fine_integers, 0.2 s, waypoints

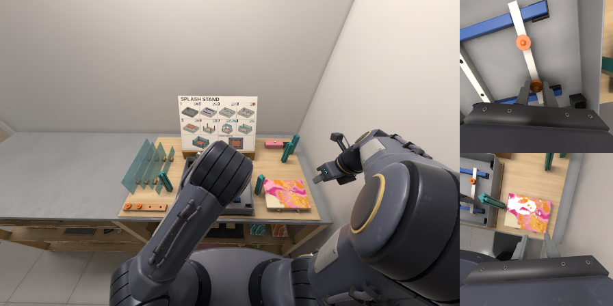R 360 -332 260, 25 6 -97, 26 -97 0, 32. L 438 1 55, 0 0 -100, -36 -93 0, 24. Base. Head 0 47. Camera 51 -1 730, 68 0 -73, 0 -100 0
36009,-33198,26006,-30575,-4015,-4036,3191,43837,52,5511,-30854,5701,31,2444,0,0,0,-8,8197

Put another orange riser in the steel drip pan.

36049,-33178,26011,-30608,-3925,-3942,3191,43789,85,5159,-30873,5707,20,0,-53,2,-3,-13,8197
